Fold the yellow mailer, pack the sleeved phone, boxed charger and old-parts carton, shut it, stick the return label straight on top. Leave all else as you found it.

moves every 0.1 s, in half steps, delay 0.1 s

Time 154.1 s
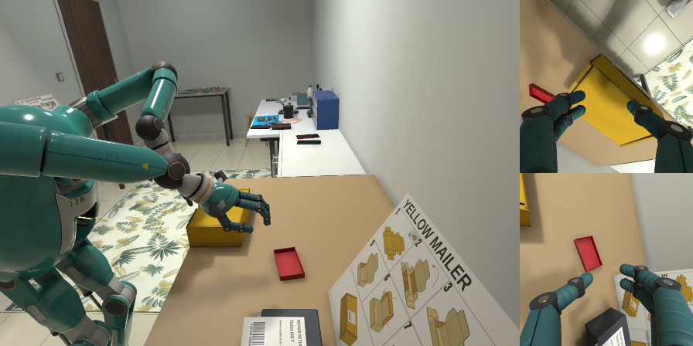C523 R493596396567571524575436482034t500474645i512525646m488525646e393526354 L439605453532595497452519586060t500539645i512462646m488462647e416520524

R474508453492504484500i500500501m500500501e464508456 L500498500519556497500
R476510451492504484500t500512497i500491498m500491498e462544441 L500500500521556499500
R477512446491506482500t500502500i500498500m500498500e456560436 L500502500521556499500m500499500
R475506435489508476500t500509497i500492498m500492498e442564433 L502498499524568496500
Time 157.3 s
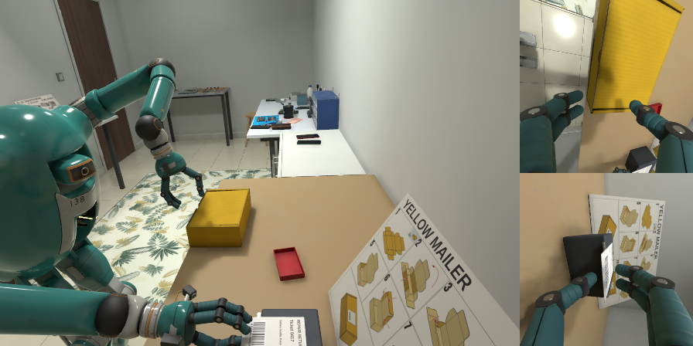C523 R486620345598518493518402500026t500478646i512521647m488521647e368569331 L439605453533594497594467505065t500542645i512460646m488459646e415517522

hold
Rt500505500i500496500m500496500
Ri500495500m500495500
Rt500506500i500495500m500495500
Rt500506500i500495500m500495500
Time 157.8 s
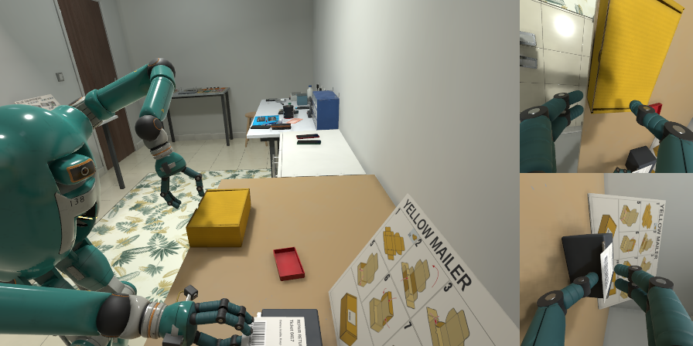C523 R486620345598518493518402500020t500481646i512518647m488518647e368570331 L439605453533594497594467505065t500542645i512460646m488459646e415517522

Rt500505500i500495500m500495500
Rt500505500i500495500m500495500
Rt500505500i500495500m500495500
Rt500505500i500495500m500495500
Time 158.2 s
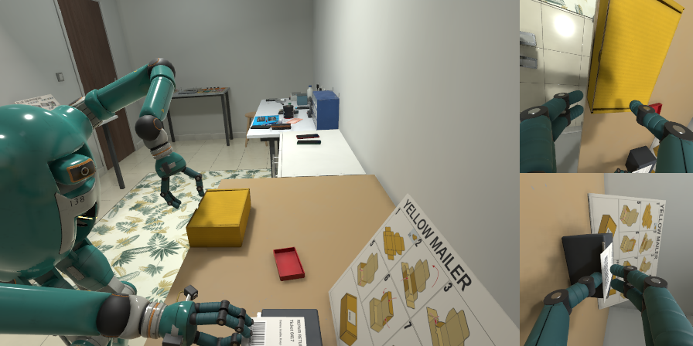C523 R486620345598518493518402500008t500487646i512513647m488513647e368570331 L439605453533594497594467505065t500542645i512460646m488459646e415517522

Rt500505500i500495500m500495500
Rt500505500i500495500m500495500
Rt500503499i500498499m500498499
R500500500t500508496i500494497m500494497
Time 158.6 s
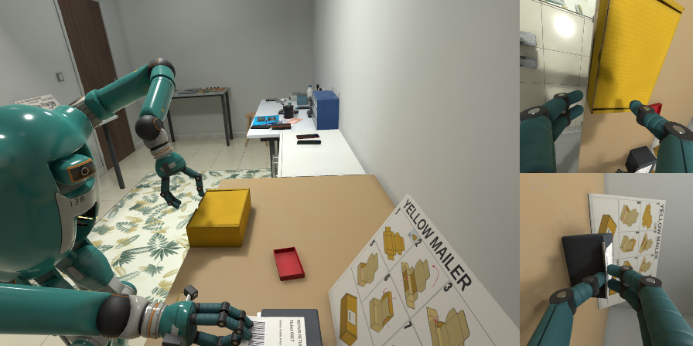C523 R486620345598518493518402500000t500492646i512508647m488508647e368570331 L439605453533594497594467505065t500542645i512460646m488459646e415517522

Rt500514492i500489494m500489494
Rt500517491i500487494m500487494
Rt500516491
Ri500487494
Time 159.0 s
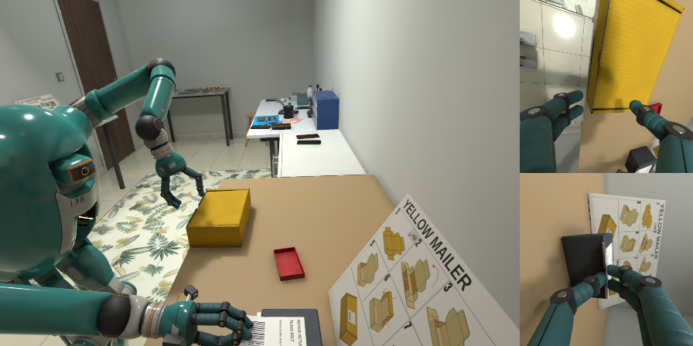C523 R486620345598518493518402500000t500494645i512507646m488507646e368570331 L439605453533594497594467505065t500542645i512460646m488459646e415517522

hold
R496500501
R484498501
R468494502
R456492502m500487494
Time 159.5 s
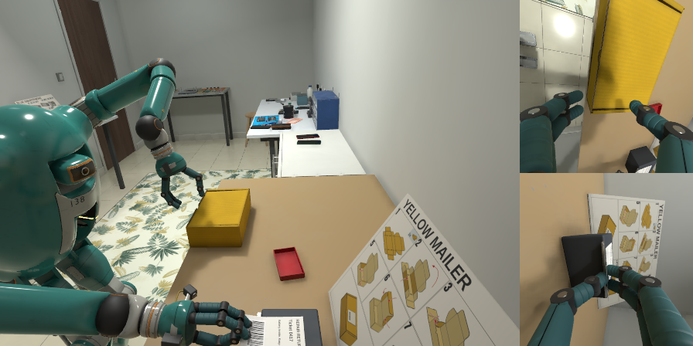C523 R484620345598518493518402500000t500495644i512507646m488507646e368569331 L440605453533594497594467505065t500542645i512460646m488459646e415517522

R458486501e476474482
R456482502
R450476504
R446468504
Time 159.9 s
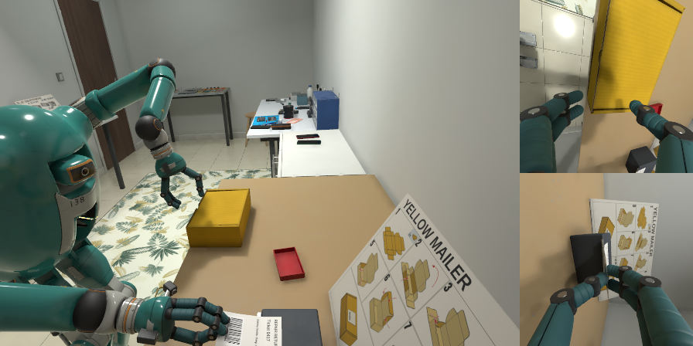C523 R475616346598518493518402500000t500494645i512507646m488507646e362564326 L439605453533594497594467505065t500542645i512460646m488459646e415517522

R440460503
R447444503
R457436504
R477456501
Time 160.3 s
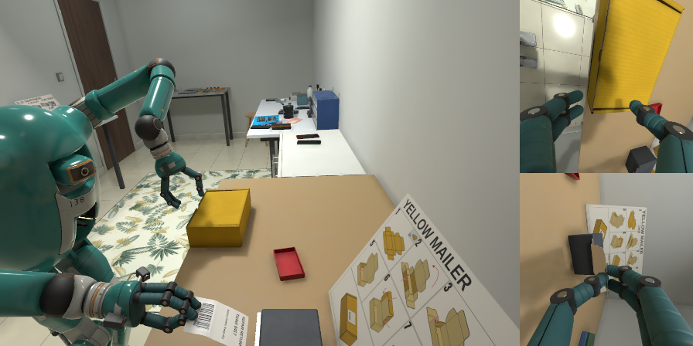C523 R462606347598518493518402500000t500495644i512507646m488506646e352554322 L439605453533594497594467505065t500542645i512460646m488459646e415517522

R493484500
hold
hold
hold
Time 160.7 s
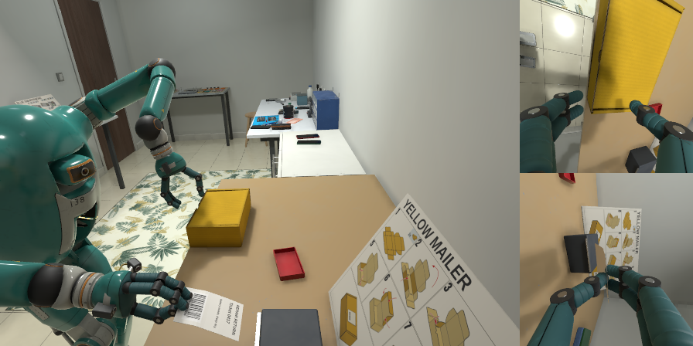C523 R460602347598518493518402500000t500495644i512507646m488506646e349550321 L439605453533594497594467505065t500542645i512460646m488459646e415517522

hold
B497502500
B490508499
B481517498
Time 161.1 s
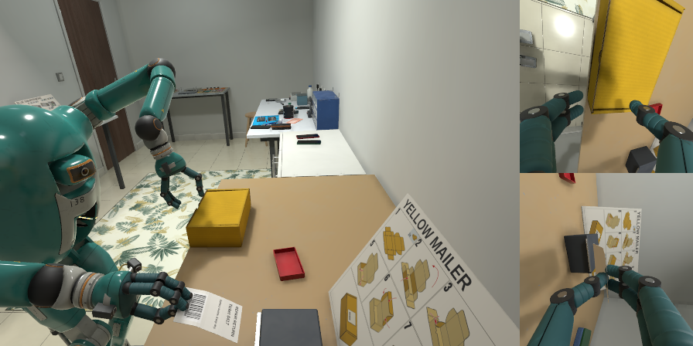C523 R460603347598518493518402500000t500495644i512507646m488506646e349550322 L439605453533594497594467504065t500542645i512460646m488459646e415517523

B473524496
B467528496
B465529496
B468527496
